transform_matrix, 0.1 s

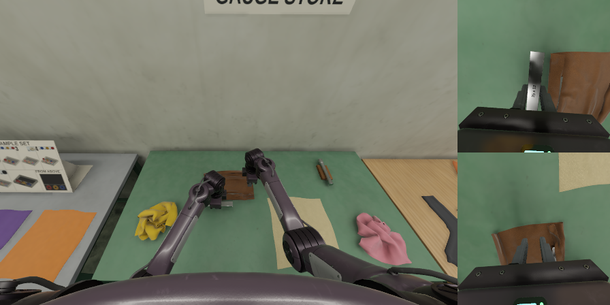R 549 -108 934, 0 0 -100, -100 2 0, 24. L 429 58 936, 0 0 -100, 100 -1 0, 25. Base. Head 0 49. Camera 126 7 1653, 66 0 -75, 0 -100 0
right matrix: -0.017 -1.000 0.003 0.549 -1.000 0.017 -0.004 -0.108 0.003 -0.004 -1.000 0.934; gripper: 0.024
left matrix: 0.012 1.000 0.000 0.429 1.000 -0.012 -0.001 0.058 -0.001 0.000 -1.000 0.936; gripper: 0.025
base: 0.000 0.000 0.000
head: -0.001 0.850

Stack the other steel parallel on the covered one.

right matrix: -0.017 -1.000 -0.001 0.554 -1.000 0.017 0.002 -0.112 -0.002 0.001 -1.000 0.931
left matrix: 0.012 1.000 -0.004 0.434 1.000 -0.012 0.002 0.054 0.002 -0.004 -1.000 0.935; gripper: 0.000
base: 0.032 -0.023 0.000
head: -0.004 0.847
